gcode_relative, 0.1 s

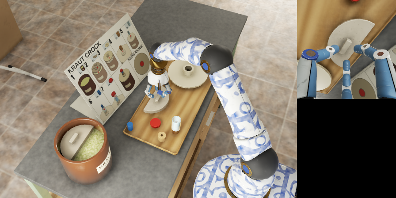R 527 -263 919, 1 0 -100, 100 -2 1, 36, tips 0 -26 146, 23 13 146, -23 13 146. Base. Camera 154 560 2068, 27 -54 -80, -90 -43 -2

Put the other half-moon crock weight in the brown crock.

G91 G1 X0.1 Y0.0 Z-3.6
